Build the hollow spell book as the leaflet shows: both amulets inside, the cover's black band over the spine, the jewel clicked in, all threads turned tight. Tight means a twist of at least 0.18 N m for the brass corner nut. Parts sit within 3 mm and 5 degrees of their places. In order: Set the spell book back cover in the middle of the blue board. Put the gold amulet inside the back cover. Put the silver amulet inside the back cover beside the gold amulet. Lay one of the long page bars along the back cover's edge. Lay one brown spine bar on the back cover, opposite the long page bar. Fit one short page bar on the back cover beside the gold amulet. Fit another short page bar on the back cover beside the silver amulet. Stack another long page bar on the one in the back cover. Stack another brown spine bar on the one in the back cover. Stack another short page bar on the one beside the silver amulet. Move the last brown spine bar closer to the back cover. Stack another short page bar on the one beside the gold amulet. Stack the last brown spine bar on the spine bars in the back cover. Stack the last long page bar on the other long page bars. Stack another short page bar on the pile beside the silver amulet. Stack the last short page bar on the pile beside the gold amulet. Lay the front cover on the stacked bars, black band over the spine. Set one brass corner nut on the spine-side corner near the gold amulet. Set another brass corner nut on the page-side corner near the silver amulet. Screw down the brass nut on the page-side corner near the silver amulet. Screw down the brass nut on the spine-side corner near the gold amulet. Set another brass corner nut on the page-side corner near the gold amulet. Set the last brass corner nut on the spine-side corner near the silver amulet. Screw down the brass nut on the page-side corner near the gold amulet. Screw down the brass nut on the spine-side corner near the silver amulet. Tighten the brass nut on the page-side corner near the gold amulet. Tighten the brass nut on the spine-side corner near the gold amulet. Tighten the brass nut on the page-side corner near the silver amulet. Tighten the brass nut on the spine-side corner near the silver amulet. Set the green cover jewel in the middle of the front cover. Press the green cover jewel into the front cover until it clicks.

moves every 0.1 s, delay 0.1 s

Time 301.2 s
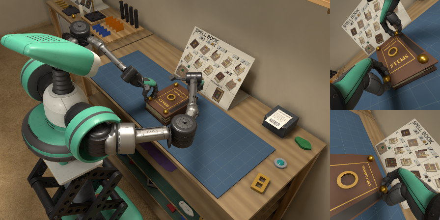C545 R538749526503600500520499598019t515531624i523563625m507565625r490541558l479540553e519698419 L485749522498600502427500431019t516470624i524435625m506435625r491460560l479460554e401679558

R500499500499549499500 L499500500500548500500e467500507
R500498501499547500500 L499500500500547500500r499499499l500499499
R500498500500543500500 L499499500499542500500
R500499500500540499500 L500500500499539500500
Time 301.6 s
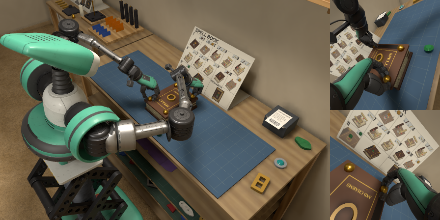C545 R538749526502600498578500563019t515530624i523562625m507565625r490542556l478541551e517695427 L484749522499600503400499494019t515470624i524436625m506435625r491459557l479459552e388679561

R500498500499539499500 L501499500499538499500r500499499l500500499
R500498500499538500500 L501499500499538499500e504525502
R499498500499536500500t501507498i500498499m500496498r500501500e480499535 L500499499500536499500t500493498i499503499m500503499e507533501
R499498500499529500500t500502500i500499500m500499500 L500499499500529500500t500498500i500501500m500501500l500500501
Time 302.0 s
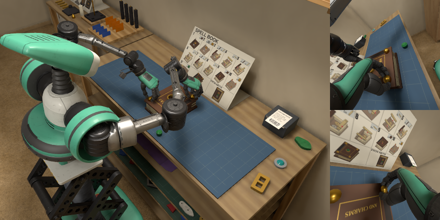C545 R539749526501600499600499503019t516530624i523562625m507565625r490542556l478541551e511697440 L485748522501600502416499555019t515470624i524436625m506436625r490458556l478458551e387684562

R498498500499519500500t500499500i500501500m500501500r500499500 L500499499500519500500t500501500i500499500m500499500r500501501
R499499499499503500500t500498500r500499500 L500499499500503500500t499501500i500499500m500498500
R499499498499487500500t500498500i500501500m500501500 L499499499500487500500t499501500i500498500m500497500
R499499498500473500500 L499500499500473500500m500498500
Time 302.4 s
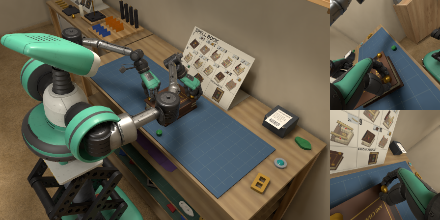C545 R538749527500600498597499476022t515529624i524564625m507568625r490542556l478541551e506696448 L485748522502600501434500575023t515472625i524435625m506434625r490459557l478458552e390690562

R499499499500464501500e521497467 L499500499500464500500t500501500
R500500499500461501500m500499500 L500500499500461500500
R500499499500460500500 L500499499500460500500r500501504l500500501
R500500500500459500500e514499467 L500499500500459500500t500501500l501503503
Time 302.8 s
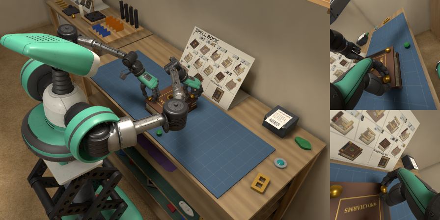C545 R538748526501600497597499523024t515528624i524565625m507568625r490542556l478541551e513696436 L485749522500600502407500537025t515473625i524433625m506433625r490459557l478458552e386686562

R499500500500455501500 L500500500501455500500l501501503
R500500499500451501500 L501500500501451500500r500500505l501503504
R500500499501451501500 L501499500501451500500
R501500499501454501500 L501499500500452500500l501501503
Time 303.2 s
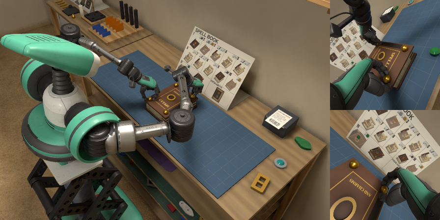C545 R538748527503600497569500572023t515528624i524565625m507567625r490542556l478541551e518696422 L484749522499600502402499482026t515474625i524433625m506433625r490460561l479460555e391685561

R501500499501456501500e500506497 L501499500500454500500r500500502e541501487
R501500500501456501500 L500500500501455500500
R500500501501455500500 L500500500501455501500l500500501
R500501500500453500500 L499501499500453501500e540498479
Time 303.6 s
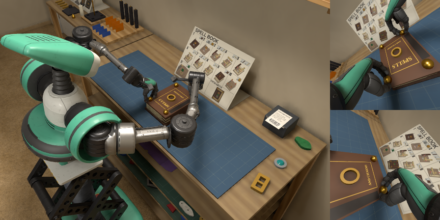C545 R538749526503600500500500600024t515527624i524565625m507567625r490542556l478541551e518699421 L485748522499600501443500418026t515474625i524433625m506433625r490460566l479461558e407687557

R500500500500454500500i500498500m500496500r500499510l501498509 L499501499500454501500t500496500i500504500m500503500l500500501e538483476
R499500500501464500500t500504499i500499500m500498499 L500499500501465501500t501496500i499502500m500501500e528478479
R499500500501477500500t500508498i499498499m499497498r500500506l501499505 L499499500500477501500t501492498i499503499m500503499r500500498l500499499e517486486
R499500500500489500500t500512497i499497499m499497498r500500497l500500498 L499499500500489501500t501488496i499504498m500504498r500500497l501500497
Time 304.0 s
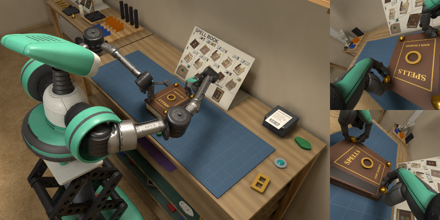C545 R538749526502600502442499581022t516527624i524563625m507564625r490540564l479539558e513701435 L485749522498600500501500400022t515472625i524435626m506434625r490460566l479461559e421682548

Rr500500497 L499500500t501492498i500503499m500503499l501500497
R499499501m500496499r500500497 Li500504499r500500497l501500497
Ri500497499r500500497l501501498 Lr500500497
R499499501499502499500l501501498 L500499500500501500500i499505499m500503499r500500497l500500498
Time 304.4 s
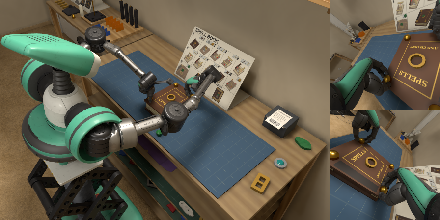C545 R538749526501600503434499575019t516530624i523562625m506564624r491540562l479539556e511700439 L485749521497600500510500401020t515470624i524435625m507435625r490460563l479461556e423681546

R500499500499508499500r500500497l501501498 L500499500500508500500t501492498r500500497l500500498e496489501
R500499500500517500500t500510498m500496499r499501497l500500498 L500499500500518500500l500500498e491481503
R500499499500532500500t500506498i500499500m500497499l500500498 L499499500500532500500r500499497l500499498
R500499499500543500500l500501498 L499500499499543500500t500491498m500503499
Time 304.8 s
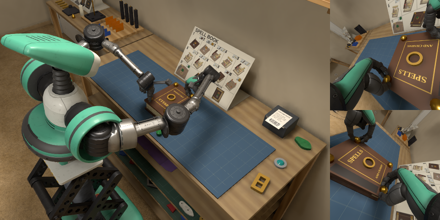C545 R538749526502600502444500583018t516530624i523561624m506564625r490541558l479540553e513701435 L485749522497600500498500400020t515470624i524435625m507435625r491460559l479461553e422677547

R499500499500546500500t500506499m500496499r500501499l500501499e513491464 L499499500499546500500i499505499l500499499
R499500500500545500500t500507498i499498499m500495498 L499499500500545500500t500490498i499506499m500504499r499499499l500499499
R499500499500545500500t501508498i499497499m500494498r500502499l500501499 L499499499500544500500t500490497
R500500499500545499500t502509498e501493498 L499500499500544500500r499499499l500499499
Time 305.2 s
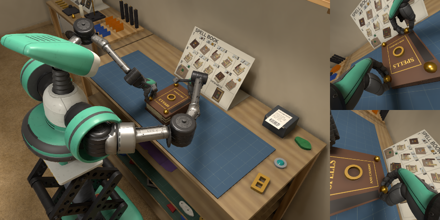C545 R538749526503600500497500600019t515530624i524562625m506566625r490542557l479541552e519698420 L485749522497600501445499417020t515470624i524435625m507435625r491459557l479460552e408675555

R500500499499546499500t502508498m500493498 L500500500500546500500r500499499
R500500499499548499500 L499500500500548500500e465500509
R501500500499548499500 L499499500499547500500
R501500500499544499500 L499499500499543500500
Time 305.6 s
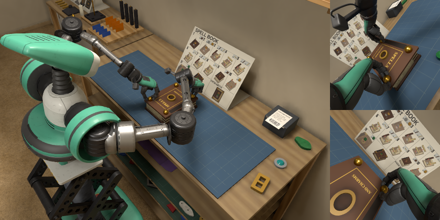C545 R538749526502600498566500575018t515531624i523562624m506566625r490543556l478542551e518696423 L484749522498600503402499478019t515469624i523435626m507435625r490458556l478459551e393675560

R501500499499540499500 L500500500499538499500
R500500499499537499500 L500499500500536499500
R500500499499536499500e485499532 L501499499500535499500e499520503
R500500499499535499500 L501499499500535500500e503533504
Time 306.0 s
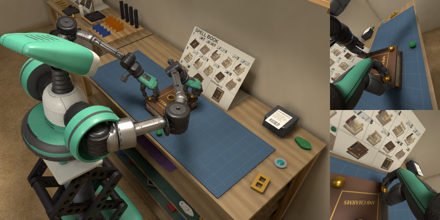C545 R538749526501600498597500524018t516531624i523562624m507565625r490543556l478542551e513696435 L484749522501600503407499536019t515469624i523436626m507435625r490458556l478459551e387676561

R499499499499533500500t501505499i500498500m500496499 L500499500500533500500t499494499i500503499m500503499r500499500e505535503
R499499499499527500500t500501500i500499500m500499500 L500499500499527500500t500498500i500500499m499500500r500499500
R499499499499515500500t500499500i500501500m500501500 L500499499500516500500t499500500i500499500m500499500r500501500
R499500499499499500500t500498500i500502500m500501500 L500499499500500500500t500501499i500498500m500498500r500501500
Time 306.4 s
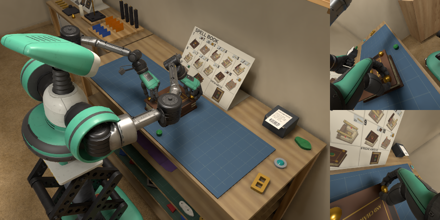C545 R538749526500600497598500478019t516531624i524563625m507566626r490543556l478542551e507697447 L485749522502600502432500573020t516471624i524436625m506436625r490457556l478459551e389688562

R499500499499484500500 L499499498500484500500t500501499i500498500m501497500
R500500499500472500500e517497475 L499499499500471500500m500498500
R500500499500465500500 L500500499501464500500
R500501498500462501500 L500500499500462500500
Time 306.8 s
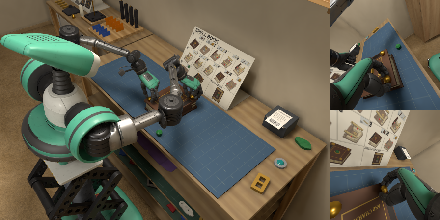C545 R538749526501600497600499497022t516529624i524565625m507568626r490543556l478542551e509696443 L484748522502600502420500560024t516472624i524433625m507433625r490458556l478459551e387686562

R500501499500461501500 L500500499500462500500r500500502l500501501
R500501499500461501500e514499468 L501499500500461500500
R500501500501457501500 L501500500500457500500t500501500l500501502
R500501500501453501500 L501500500500453500500r500500502
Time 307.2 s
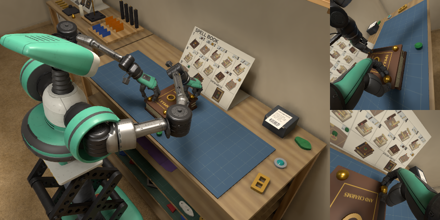C545 R538749526502600497589500545023t516529624i524565625m507568626r490543556l478542551e516696429 L484749522500600503401500515025t516472624i524433625m506433625r490459557l478459551e387682562

R500500500501453501500 L501499500501452500500
R501500499501454501500e503503487 L501499500501452500500l501500501
R501500500501455500500i499499499 L501500500500454500500
R501500501501456500500 L500500500500455500500e540502485
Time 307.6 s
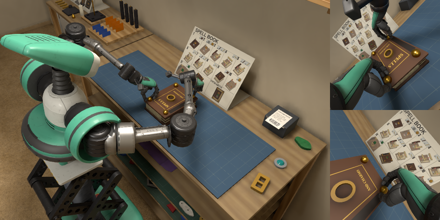C545 R538749526503600499542500591023t516528624i524565625m507567625r490543556l478542551e519697419 L484748522499600502413500450026t515473624i524433625m506433625r490459559l478460553e399683559

R501500501500456501500 L499500500500455501500
R501500500500454501500t499502499i500501500 L500500500500453501500e539503480
R501500501500453501500t498500500i501502502m500497500r500497510l501497509 L500501500500454502500t500499501i500502500m500502500r500501507l500501506e538491476
R500500501500463501500t498499500i501500501m500496500 L500500500501463502500t500497501i500505500m500504500e529485479
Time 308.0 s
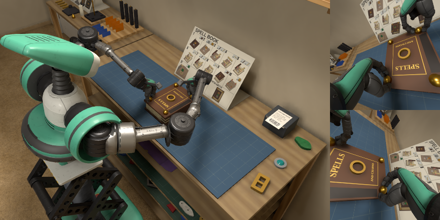C545 R538749526503600501469500595024t517527624i523564624m507567625r490543556l478542551e517701426 L485749522499600500472499404026t515473624i524433625m506433625r490458560l479460553e415685553

R498499501500477501500i501498501 L499499500501477501500i500504500m500504500e518487485
R498500500500495500500t499503499i500500499m500499499l500500502 L499500500500496500500t500498500i500500499m500500499r500500501
R498500499499512500500t500508498i500499499m499498498r500500498l500500498 L499499500500512500500t500494498i500500499m500501499r500500498l500500499
R499500499499530500500t501513497i499498499m499497498r500500497 L499500500500530501500t501490497i499503499m500503499r500500497l501500497e482490511
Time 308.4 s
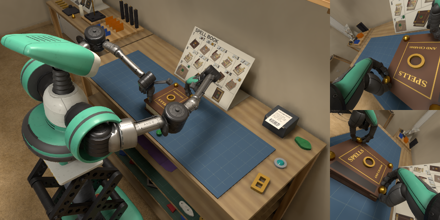C545 R538749526502600502437499578024t515525624i524564625m507564625r490540566l479539559e512701437 L485749521498600500507500400022t515473625i524436625m506436625r490460566l479461559e422680547

R499499500500542500500r500500497l501500497 L499500500500543501500t500489497r500500497
R498499500501546500500t502509498i499497499m500497499r500500497l501501497 L499499500500546500500t499490497i499504499m500505498r500500497l501499497
R498500501500545500500i499496499r500500497 L499499500500545500500m500506498r500500497
R498500501500544500500m500496499r500500497l500500498 L499499501499545500500i500504499r500500497l500500498
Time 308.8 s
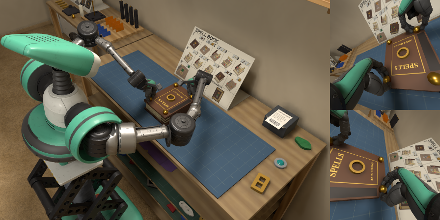C545 R539749526503600501479500598019t514530623i523564625m506563624r490540563l479539557e518700422 L485749521497600501461500408019t517470624i523437625m506435625r490460563l479461557e412676553

R498500501500545500500t504509498r500500497l500500498 L499499501499545500500r500500497l500500498
R499500501500546500500 L499499500500546499500l500500498
R499500501499548500500r500501498l500501498 L499499500500548499500r499499497l500499498e464502509
R499500501499549499500 L499499501499549500500
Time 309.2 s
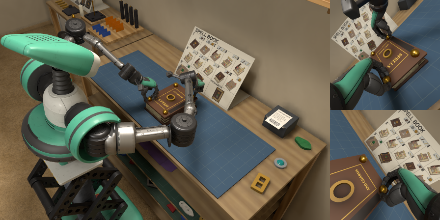C545 R539749526502600499551500586019t512530623i523564624m506563624r490540559l479540553e519696420 L484749521498600503409499459019t516471624i524438624m506436625r491460559l479460554e396678559

R500500501499545499500 L500499501499545500500
R500500501499541499500r500501499l500501499 L500499501499540499500r500499498l500499499
R500500501499538499500e485498534 L501499501499537499500
R500500500499537499500 L501499501500536499500
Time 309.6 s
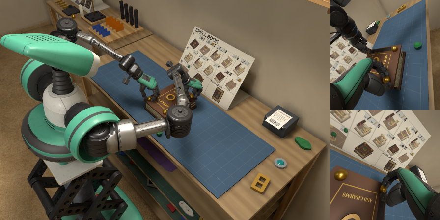C545 R538749526501600498593499538019t513530623i523564625m506563624r490541557l478541552e515696431 L484749521500600503403499523019t516471624i524438625m506436625r490459557l478459552e387678561

R500500500499537500500t505509498i500495499r499501499 L501499500500536499500e503528503
R499499500499534500500t502505499i500497499m500498499r500501499 L501499500499534500500t499494499i500502500m500503499r500499500
R499499500498527500500t499500500i500499500m500501500r500499500 L500499500499527500500t500499500i500501500m500501500r500500501
R499499500498518500500t500499500i499501500r500499501 L500499499500518500500t500501500i500499500m500499500r500501500
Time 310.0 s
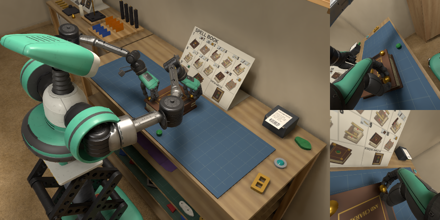C545 R538749526500600498599499487018t513530623i524564625m506562624r490542556l478542551e508697444 L484749522502600502427500568019t517471624i524438625m506436625r490458556l478458551e389686562

Rt500498500i499501500m500502500 L500500499500508500500t499501500i500498500m500498500
Rt501499500
R500500499500501500500 Li500499500r500499500
hold
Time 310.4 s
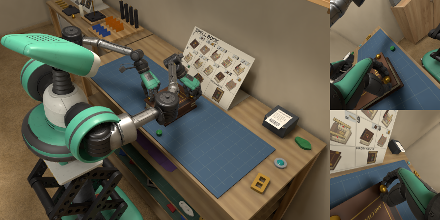C545 R538749526500600497596499471022t512528623i523566625m506564625r490541557l478542551e505697450 L484748522502600501438500579023t517473624i524436625m506435625r490459556l478458551e391689562

Lt499499499
R500496500t500498500i500502500m500502500 L500500500500498500500t499501499i500498500m500498500
R500489500e500491500 L500500500500494500500
R499482499500496500500 L500499500500488500500
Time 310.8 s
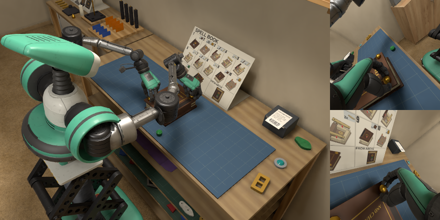C545 R538749526500600497596499471023t512528623i523567625m506565624r490541557l478542551e504697450 L485749522502600501438500578024t517474624i524435625m506434625r490458557l478458551e391689562

R498478498500488501500t501499500m500502500r500500502l500499502 L500499500500479500500
R498482497500480501500t502498500m500502500l501498503 L500499500500472500500i500498500m500499500r500501502l500500502
R498490497501473501500t502498501m500502501r500499506l501498505 L500499500499469500500t499501501r500502506l500501503
R497497497501469501500t502503501i501497501m500497501r500499507l501499506 L500499500499467500500i500498500m500499500
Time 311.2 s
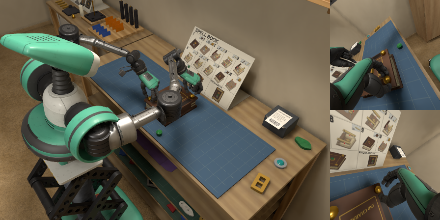C545 R537741526500600497599500487027t513526623i523568625m506567624r490541559l478540553e508692445 L485748522501600502418500557027t516474623i524433625m506432625r490458557l478458552e387685562

R497500497501467501500e517499468 L500500500499466500500m500499500l501502505
R497500497501467501500t501505500i500496500m500495500r500500503l500500503 L500499500499466500500r500500502
R496500497500468501500t500505500i500494500m500495500 L500499500500466500500r500500502l500500503
R496500497500468501500t500504500 L500499500500466500500r500500502l500500502
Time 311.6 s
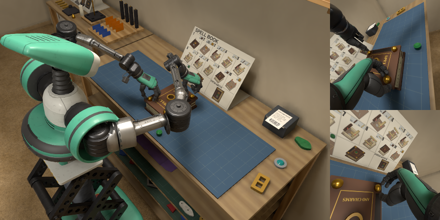C545 R537740525500600497596500528022t515528624i524565626m506565625r490540565l479539559e516692431 L484749522501600501402500518029t515476624i524432625m507431625r490460562l479460556e386682562

R497500497501468501500t500503499i500498499m500498499 L501499500500466500500r500500502
R497500496501468501500t500501500i500499500m500499500e507501475 L501499500500469500500i500499501r500500502
R497500496501468501500t500502500i500498500m500498500e505500479 L500500500500474500500
R497499497501468501500t501506499i499496499m500497499r500500498l500500498 L500500500500480500500
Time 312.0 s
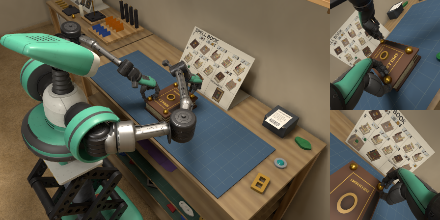C545 R535740524501600498568501573013t515533624i524561625m506561625r490540566l479539560e519693420 L485748522500600501407500464030t515476624i524431625m507431625r490460565l479461559e392682561

R497499497501468501500t500501500i499500500m501500500r499500500l501500500 L500499500500486500500
R497500497500468501500t500499500i500502500r500500501l500500501 L500500500500492501500
R497500497500467501500m500502501r500500501l500500501 L500500500
R497500497501467500500
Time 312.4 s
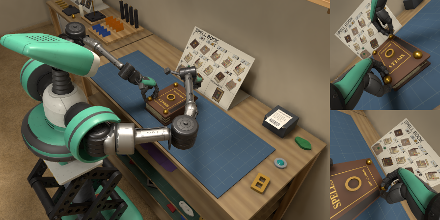C545 R534740522500600499527501596010t515535624i523559625m507560625r490540566l479539559e520695415 L485748522500600501417500445030t515476624i524430626m507431625r490460566l479461559e397682560

R497501497501467500500
R497500497501467500500
R496500497500467500500
R496500497500468500500
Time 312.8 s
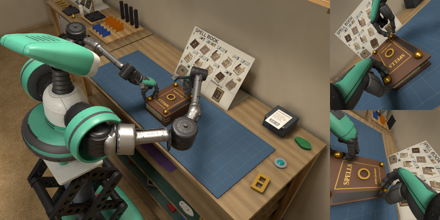C545 R532740521500600500479500598012t515534624i524561625m506560625r490540566l479539560e519699417 L485748522499600501417500444030t515476624i524430626m507431625r490460566l479461559e397682560

R497500497500468500500e494499522
R497504497501473500500
R498513498501481500500
R499519498500489500500
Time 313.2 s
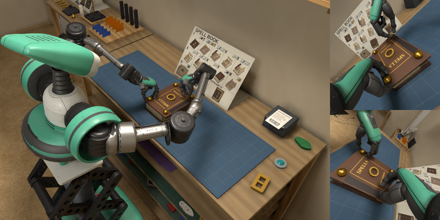C545 R531741520500600500442500581012t515534624i524561625m506560626r490540566l479539560e517700426 L485748522499600501417500444030t515476624i524430626m507431625r490460566l479461559e397683560

R500517499
R500511500
R500505500
R500500500500500500500
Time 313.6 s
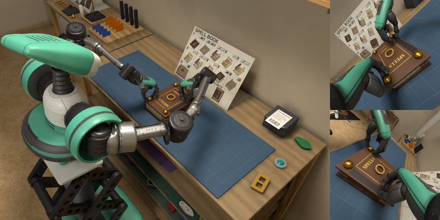C545 R530748519500600501431499572012t515534624i524561625m506560626r490540566l479539560e515703428 L485748522499600501417500444030t515476624i524430626m507431625r490460566l479461559e397683560

hold
hold
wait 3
R500501500
R500504500
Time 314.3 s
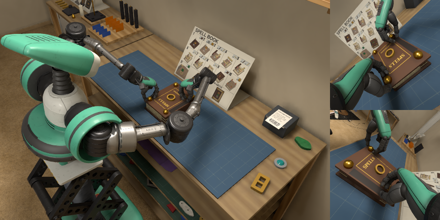C545 R530748520500600501431499572012t515534624i524561625m506560626r490540566l479539560e515703429 L485748522499600501417500444030t515476624i524430626m507431625r490460566l479461559e397683560

R499506500
R499506500
R500507499
hold
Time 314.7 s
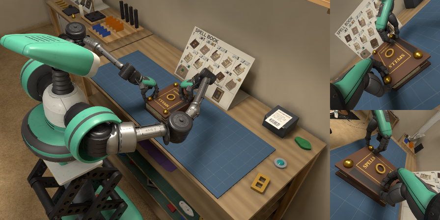C545 R530749520500600501431499572012t515534624i524561625m506560625r490540566l479539560e515703429 L484748522499600501417500444030t515476624i524430626m507431625r490460566l479461559e397683560

Rt500499501
hold
R500507499i500499500m501500500
R500508499
L501501501499500499500
L501502501t500495500i500507500m500505500
Ri500501500m499500500 L501502501499500500500
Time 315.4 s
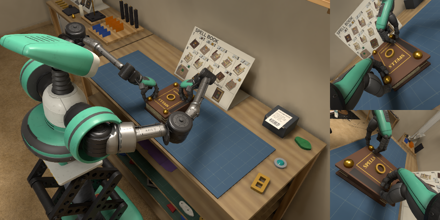C545 R530749519500600501431500572011t515534624i524560625m507560625r490540566l479539560e515703429 L484748522500600500417500444030t515475624i524431626m507431625r490460566l479461559e397683560

Rt500498501 Lt500495500m500505500
Lt500497499i499503499m500501500
Rt500497501 Lt500493498i499504498m500502499r500500498l500500499
R500509500 L501500501t501488497i499506498m500504498r500500497l501500497
R500508500
Rt500497501 Lr500500497l501499497
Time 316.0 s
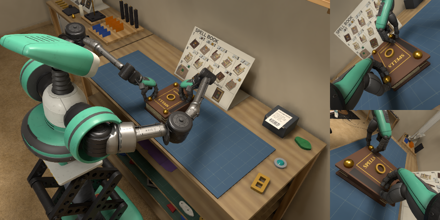C545 R530749520500600501431500572011t515534624i524561625m506560625r490540566l479539560e515703429 L484749522500600499417500444020t515471624i524436625m507436625r490460564l479461558e397683560

L501499501500503500500i499506498r500500497
Rt500497500 L501499501500510500500m499504499r500500497l500500498
Rt500496500 L501500501500522500500r500500497l500500498e484497503
L501500501500537500500
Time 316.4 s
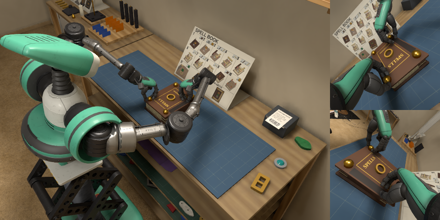C545 R530749520500600501431500572012t515534624i524561625m506560625r490540566l479539560e515703429 L484749522500600499413500450019t516471624i524437625m506436625r490460561l479460555e395683560

L501500501500545500500i499505499r500499497l500499498e475496504
Rt500501500m500499500 L500500501499544500500e485493501
R501508499t501506499i500498500m500497499r500500498l500500498 L501500501499541500500
Rt501510497i499496499m500495498r500500497l501500497 L502500501499539500500t498490497i499506498r499499499l500499499
